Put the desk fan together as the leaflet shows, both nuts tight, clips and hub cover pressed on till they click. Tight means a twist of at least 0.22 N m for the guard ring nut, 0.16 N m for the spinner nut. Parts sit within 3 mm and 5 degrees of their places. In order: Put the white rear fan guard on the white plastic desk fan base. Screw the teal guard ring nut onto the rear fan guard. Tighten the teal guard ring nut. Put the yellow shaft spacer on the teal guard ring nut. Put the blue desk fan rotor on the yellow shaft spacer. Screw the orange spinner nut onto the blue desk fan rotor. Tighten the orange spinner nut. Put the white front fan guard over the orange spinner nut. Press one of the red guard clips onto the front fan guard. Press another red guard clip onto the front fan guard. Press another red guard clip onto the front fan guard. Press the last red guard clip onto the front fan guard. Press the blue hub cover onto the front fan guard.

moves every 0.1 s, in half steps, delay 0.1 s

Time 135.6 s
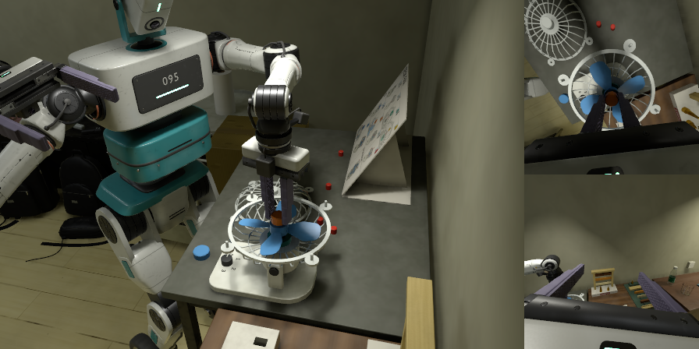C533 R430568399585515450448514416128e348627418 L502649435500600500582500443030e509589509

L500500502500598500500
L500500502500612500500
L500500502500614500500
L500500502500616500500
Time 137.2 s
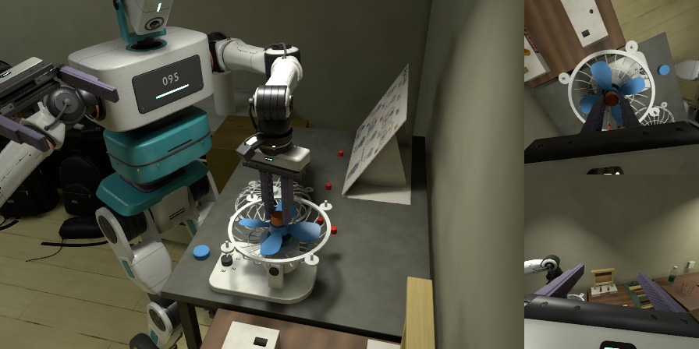C533 R430568399585515450448514416128e348627418 L502649435500600499427500569030e509590509

L500500502500616498500
L500500502500616498500
L500500502500616498500
L500500502500616498500
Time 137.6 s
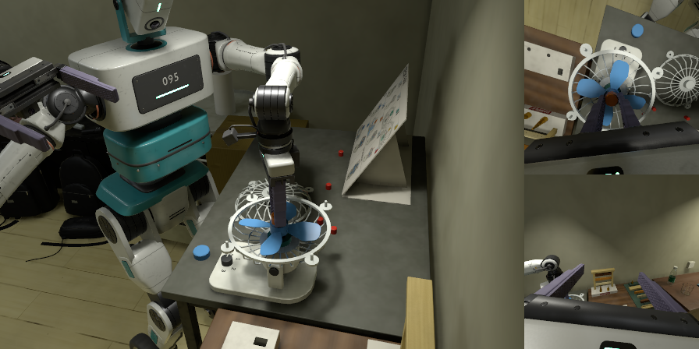C533 R430568399585515450448514416128e348627418 L502649435500600500515500599030e509590509

L500500502500614500500
L500500502500614500500
L500500502500616500500
L500500502500616500500
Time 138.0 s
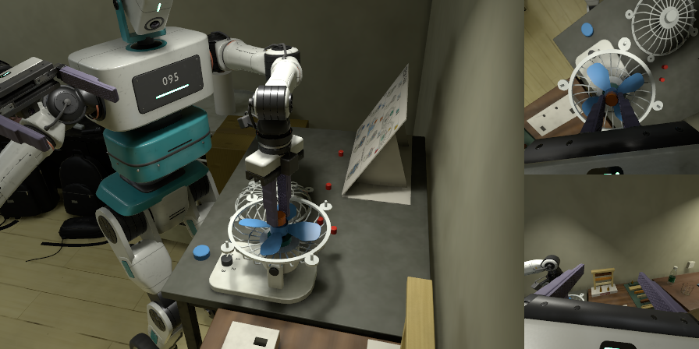C533 R430568399585515450448514416128e348627418 L502649435500600500579500562030e509590509

L500500502500596500500
L500500502500552500500
hold
L500500502500504500500
